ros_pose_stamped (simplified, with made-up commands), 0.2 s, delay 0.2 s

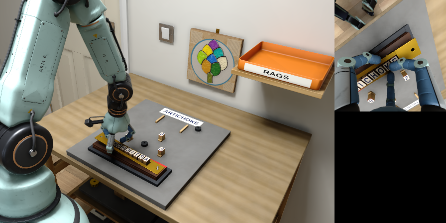R 297 -92 70, 11 19 -98, 99 10 13, 29, tips 0 -30 134, 6 3 126, -25 17 135. Base. Camera -491 -450 739, 83 18 -53, 23 -97 4
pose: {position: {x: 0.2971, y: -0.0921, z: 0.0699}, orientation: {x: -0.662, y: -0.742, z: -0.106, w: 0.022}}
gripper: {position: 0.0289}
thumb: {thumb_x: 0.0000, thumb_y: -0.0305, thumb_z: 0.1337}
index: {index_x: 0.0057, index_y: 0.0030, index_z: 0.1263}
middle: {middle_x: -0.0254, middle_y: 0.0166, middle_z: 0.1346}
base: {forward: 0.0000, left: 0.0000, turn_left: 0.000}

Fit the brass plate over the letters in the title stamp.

pose: {position: {x: 0.2976, y: -0.0930, z: 0.0661}, orientation: {x: -0.649, y: -0.729, z: -0.208, w: 0.062}}
gripper: {position: 0.0139}
thumb: {thumb_x: 0.0000, thumb_y: -0.0186, thumb_z: 0.1271}
index: {index_x: 0.0055, index_y: 0.0030, index_z: 0.1262}
middle: {middle_x: -0.0161, middle_y: 0.0001, middle_z: 0.1260}
base: {forward: -0.0001, left: 0.0001, turn_left: 0.000}
